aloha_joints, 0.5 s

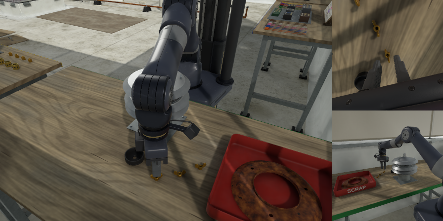R joints -26 57 42 0 81 -108, 615 267 54, -1 0 -100, 72 69 -1, 27. Torso joints 424. Base. Camera 891 509 507, -64 -49 -60, -61 79 0
[-0.446, 0.995, 0.739, 0.002, 1.412, -1.892, 0.25, 0.424, 0.000, 0.000, 0.000]

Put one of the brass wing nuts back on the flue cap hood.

[-0.445, 0.996, 0.751, 0.002, 1.397, -1.893, 0.25, 0.424, 0.000, 0.000, 0.000]
